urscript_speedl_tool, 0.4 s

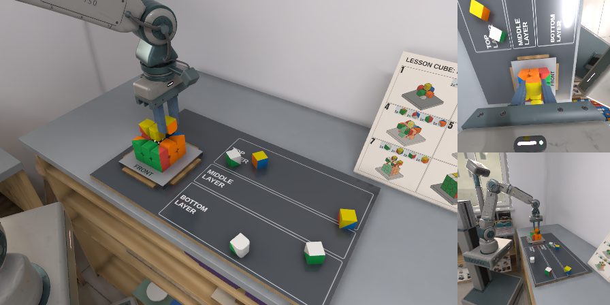R -134 426 598, 1 100 1, -56 1 -83, 29. Camera 1351, 0 65 76, 100 -1 0

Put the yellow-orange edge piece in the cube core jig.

speedl(in_tool([-0.007, -0.001, 0.023, 0.00, 0.00, 0.00]), a=5)
rq_move(255)
